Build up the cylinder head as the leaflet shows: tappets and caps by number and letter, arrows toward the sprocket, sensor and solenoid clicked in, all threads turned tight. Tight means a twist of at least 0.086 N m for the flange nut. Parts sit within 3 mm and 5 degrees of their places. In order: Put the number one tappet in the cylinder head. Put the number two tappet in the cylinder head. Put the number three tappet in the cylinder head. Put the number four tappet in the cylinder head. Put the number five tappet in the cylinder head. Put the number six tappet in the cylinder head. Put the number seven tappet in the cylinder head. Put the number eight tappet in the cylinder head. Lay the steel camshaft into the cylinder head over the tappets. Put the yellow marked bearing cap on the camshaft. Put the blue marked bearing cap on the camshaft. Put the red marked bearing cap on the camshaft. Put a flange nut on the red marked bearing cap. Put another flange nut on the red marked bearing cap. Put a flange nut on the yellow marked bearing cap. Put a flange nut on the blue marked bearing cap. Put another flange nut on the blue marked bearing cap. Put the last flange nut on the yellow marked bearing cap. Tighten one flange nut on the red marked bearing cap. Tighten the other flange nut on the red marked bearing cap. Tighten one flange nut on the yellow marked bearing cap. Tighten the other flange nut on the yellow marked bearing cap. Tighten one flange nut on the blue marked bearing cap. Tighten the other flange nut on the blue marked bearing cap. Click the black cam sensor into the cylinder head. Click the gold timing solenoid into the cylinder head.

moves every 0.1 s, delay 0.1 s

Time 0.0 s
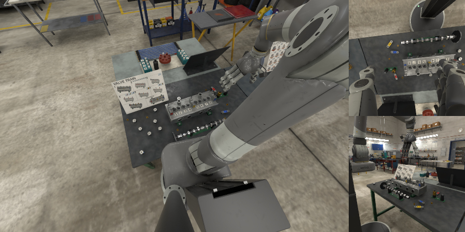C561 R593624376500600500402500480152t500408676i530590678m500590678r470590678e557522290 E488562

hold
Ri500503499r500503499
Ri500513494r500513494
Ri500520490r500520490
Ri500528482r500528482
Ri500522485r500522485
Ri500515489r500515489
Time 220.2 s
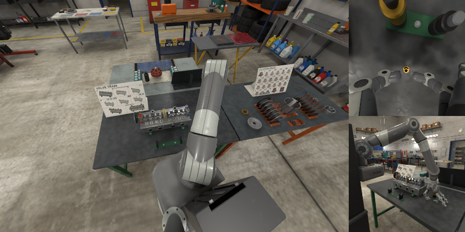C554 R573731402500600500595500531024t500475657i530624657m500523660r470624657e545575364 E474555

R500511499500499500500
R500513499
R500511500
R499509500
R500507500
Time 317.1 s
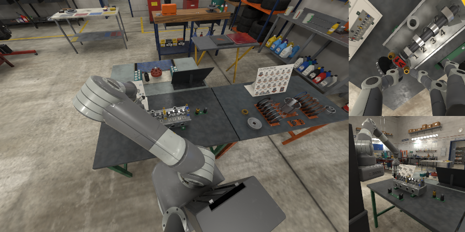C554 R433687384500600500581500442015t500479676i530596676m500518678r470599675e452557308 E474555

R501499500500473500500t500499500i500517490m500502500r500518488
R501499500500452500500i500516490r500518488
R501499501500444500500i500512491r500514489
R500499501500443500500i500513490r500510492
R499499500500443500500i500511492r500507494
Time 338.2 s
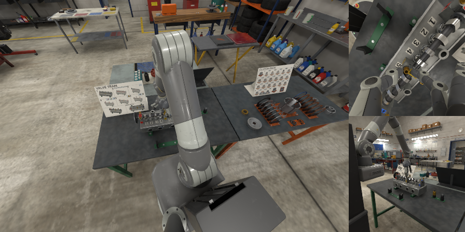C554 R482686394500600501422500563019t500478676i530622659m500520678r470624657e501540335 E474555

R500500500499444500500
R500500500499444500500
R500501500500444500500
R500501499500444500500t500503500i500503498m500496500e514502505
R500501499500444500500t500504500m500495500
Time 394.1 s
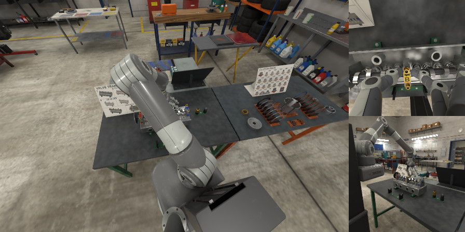C554 R479687408500600500598500518018t500478676i530624658m500520678r470623658e471554332 E474555

R500500500500443500500
R500499500500443500500
R500499500500443500500
R500500500500443500500
R500500501500444500500
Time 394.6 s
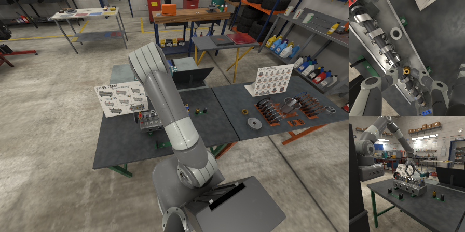C554 R479687408500600500527500596018t500478676i530625657m500520678r470625657e484549337 E474555

R499500500500444500500e518497507
R499500500500443500500
R500500499500443500500
R501500500500443500500
R500500500500443500500t500499500
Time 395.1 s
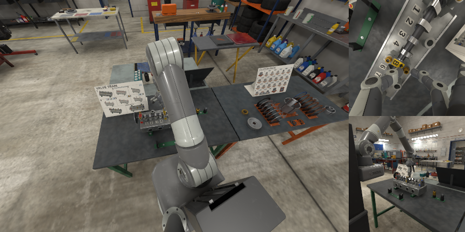C554 R479687408500600501426499567018t500478676i530625657m500520678r470625657e496547341 E474555

R499500499500443500500
R500500499500443499500t500501500
R501500500500443499500t500505500m500495500
R501500500500443500500
R500501500500444500500t500505500e517503506
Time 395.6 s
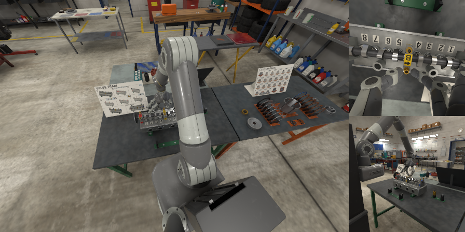C554 R479687407500600501407501462017t500479676i530625657m500519678r470625657e507546344 E474555

R500501499499444500500t500499500m500495500
R500501499499457500500t500502499i500499501m500496498r500499501
R500501500500480500500t500505498i500495504m500493497r500494505
R500500500500510500500t500509497i500493506m500490496r500493506
R499500500500539500500t500508497i500493506r500492506
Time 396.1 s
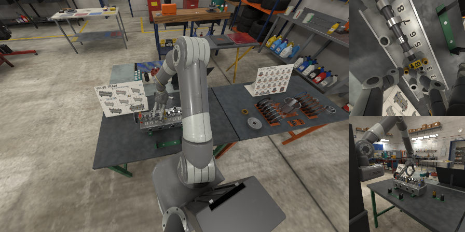C554 R479687407500600500466500406010t500481676i530624658m500514678r470623658e514548347 E474555

R499500500500554500500i500492506m500490496r500492506
R499500500500557500500i500492506r500492506
R500500500500558500500i500492506r500492505
R500500500500558500500i500492505r500492505e478498492
R500500500500557500500i500492505r500492505
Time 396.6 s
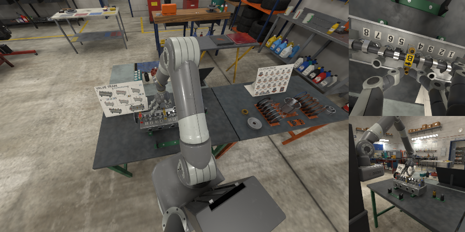C554 R479687407500600500404500472008t500482675i530612667m500514677r470611667e506547344 E474555

R500500501500557500500i500494504r500492505
R500500500500557500500i500493504r500492505
R501500500500557500500i500495503r500493504
R501500500500557500500i500498501
R501500500500557500500i500498501
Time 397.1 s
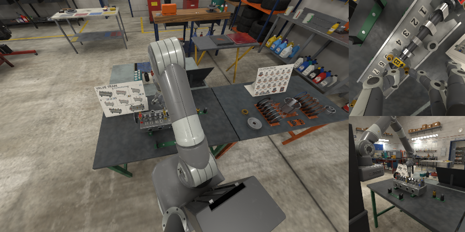C554 R479687408500600500433500574008t500482675i530601674m500514677r470599675e495547341 E474555

R501500500500557500500
R501499500500557500500e475505491
R501499500500557500500
R501500499500557500500
R501500499500557500500
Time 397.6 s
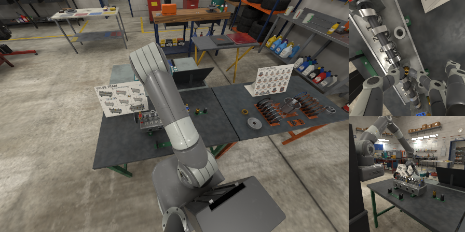C554 R479687408500600500537500593008t500482675i530600675m500514677r470597676e482550336 E474555

R501500499500557500500
R500500499500557500500
R500500499500557499500
R500499499500557499500
R500500499500557500500
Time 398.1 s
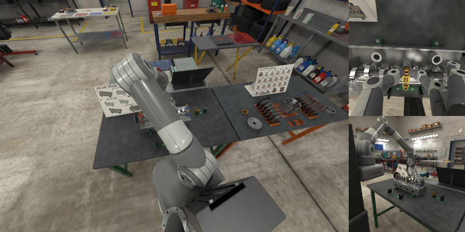C554 R479687408500600500600500507008t500482675i530600675m500514677r470597676e469556332 E474555

R500500499500557500500
R500500499500557500500i500499500r500499500
R500500499500542500500t500503499m500495498
R500499499500520500500t500499500i500501500m500501500r500501500
R500499500500506500500t500498500i500501500m500502500r500501500
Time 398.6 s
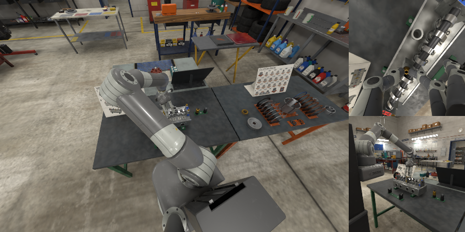C554 R480687407500600500558500419008t500482675i530599675m500514677r470596676e457565327 E474555

R500500500t500497500m500503500
Rm500503500
hold
Ri500510494m500502500r500511494
R500500500500484500500i500514491m500502500r500519488
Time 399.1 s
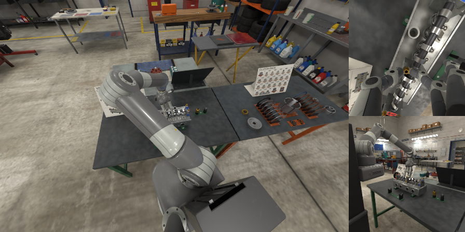C554 R479687407500600500554500416016t500479676i530600675m500518678r470598676e456565327 E474555

R500499500500460500500t500499500i500514491r500519487
R501499500500446500500i500513491r500516488
R501499501500443500500i500512491r500510492
R500499501500442500500i500509492r500507494
R500499500500442500500e522486507
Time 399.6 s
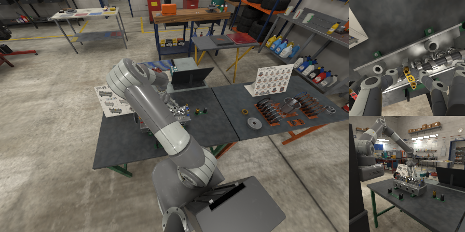C554 R479687408500600500599500485018t500478676i530621661m500519678r470622660e465558330 E474555

R501499500500443500500i500504496r500502498
R500499500500443500500
R500499501500443500500i500505496
R500500500500443500500i500505496
R499500500500443500500
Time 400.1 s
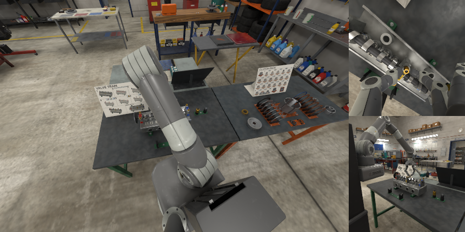C554 R479687408500600501556499583018t500478676i530622659m500519678r470624657e478551335 E474555

R499500500499443500500i500501499
R500500500500443500500i500501499
R500500500500443500500
R500499500500442500500
R500500500500443500500
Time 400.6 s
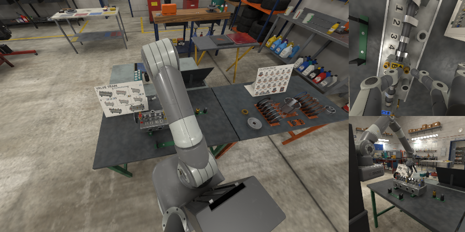C554 R479687408500600501450500587018t500478676i530623658m500519678r470624657e491547339 E474555

R500501499499443500500
R500500499499443500500
R500499500500443500500e517499505
R500500499500443500500t500501500
R500500499500443500500t500505500m500496500
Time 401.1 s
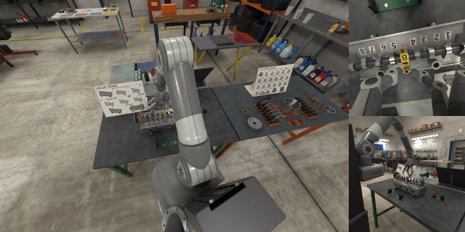C554 R479687407500600500400500493018t500478676i530623658m500519678r470624657e502546343 E474555

R501501500500442500500
R501501500500443500500t500505500
R500501500500445500500t500499500m500496500
R499501499500458500500t500502499m500498499
R500500500500478500500t500504498i500499500m500494498r500497503
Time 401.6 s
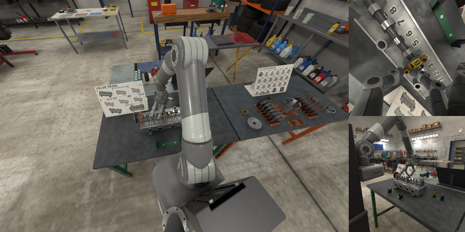C554 R479687407500600500459500409011t500481676i530623658m500515678r470624657e513547347 E474555

R500500500500506500500t500508497i500495504m500491496r500493506
R499500500500535500500i500492507m500490496r500493506
R499500500500551500500i500493506r500492506
R499500500500557500500t500507498i500494504r500492506
R500500500500558501500i500495504r500492506e478498492
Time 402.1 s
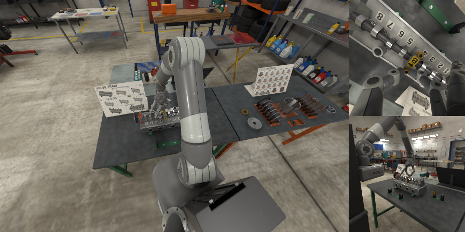C554 R479687407500600500423500436008t500482675i530613667m500514677r470616664e511547346 E474555

R500500500500557500500i500497502r500492505
R500499500500557500500r500492505
R500500501500558500500r500492505
R500500501500558500500i500499501r500492505
R500500500500557500500i500498501r500492504
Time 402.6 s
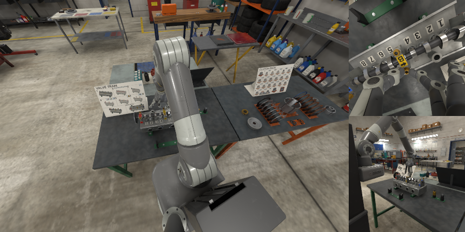C554 R479687408500600500409500542008t500483676i530608670m500514677r470604672e499547342 E474555

R500500500500557500500
R501500500500558500500i500500499
R501500500500558500500r500496501
R501500500500557500500
R501500500500557500500
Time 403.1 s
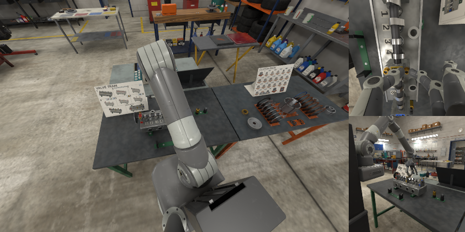C554 R479687408500600500498500600008t500483676i530602674m500514677r470595676e488548338 E474555

R501500500500558500500
R501500500500557500500e474509491
R501500499500557500500
R501500499500557500500
R501500499500558500500
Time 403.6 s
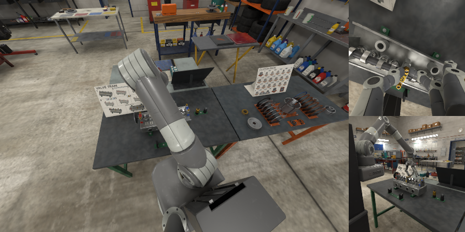C554 R479687408500600500589500545008t500483676i530602674m500514677r470594676e475553334 E474555

R500500499500558499500
R500500499500557499500
R500500499500557500500
R500500499500557500500
R500500499500547500500t500504498i500504498m500495498
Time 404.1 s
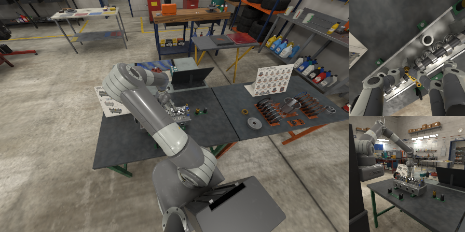C554 R479687407500600500579500439008t500483676i530602674m500514677r470594676e461561329 E474555

R500500499500525500500t500501500i500501500m500499500
R500500499500508500500t500499500m500501500
Rt500497500m500503500
R500500500m500503500
Rm500503500
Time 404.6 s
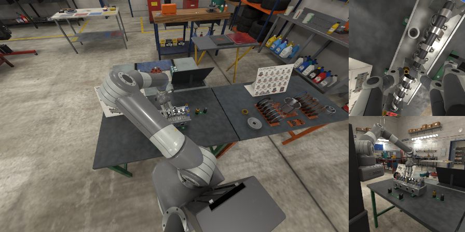C554 R479687407500600500554500416012t500480676i530601675m500516677r470594676e456566327 E474555

Rt500498500i500507496r500507497
R500500500500489500500i500513492m500502500r500515492
R500499500500466500500i500517488r500522488
R501499501500449500500i500511492m500502501r500519488
R501498501500444500500i500512490r500515489
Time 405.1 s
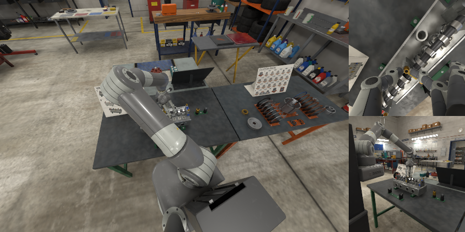C554 R479687407500600500579500439018t500478676i530613667m500519677r470612667e459563328 E474555

R501499500500443500500i500509492r500509492
R500499500500443500500r500506495
R500499501500443500500i500504496r500504497
R500499501500444500500
R500500500500444500500
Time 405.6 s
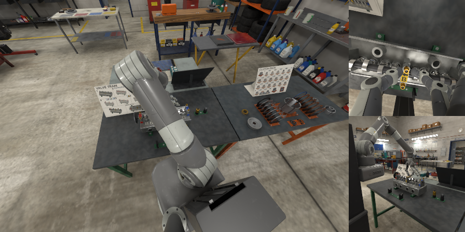C554 R479687408500600500590500544019t500478676i530624657m500520678r470625657e472553333 E474555

R500500500500444500500e520492507
R500500500500444500500i500501500
R499500500500444500500
R500499500500444500500
R500500500499444500500
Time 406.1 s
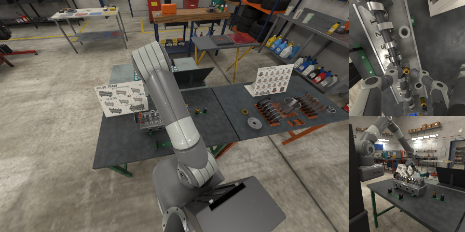C554 R479687408500600501501499600019t500478676i530626656m500520678r470625657e485549337 E474555

R500500500499444500500
R500500500500444500500
R500500499500444500500
R500500499500444500500
R500500500500444500500
